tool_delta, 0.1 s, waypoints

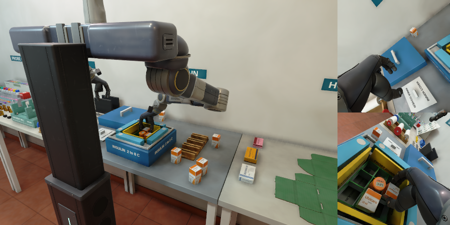R -125 501 1013, -2 100 1, -87 -2 50, 33, tips 15 22 124, 24 71 125, 6 71 125, -10 43 56, -22 42 51. L -392 337 1116, 0 100 0, -47 0 -88, 48, tips 15 -15 124, 23 -78 125, 6 -78 125, -10 -40 66, -21 -39 60. Base. Camera 589, 0 36 93, 100 0 0

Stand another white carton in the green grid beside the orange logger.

R500500502500500500486t500499500i500499500m500499500r500500500l500500500 L501500500500500500501t500501500i500500500m501500500r500500500l501500500 B500500500
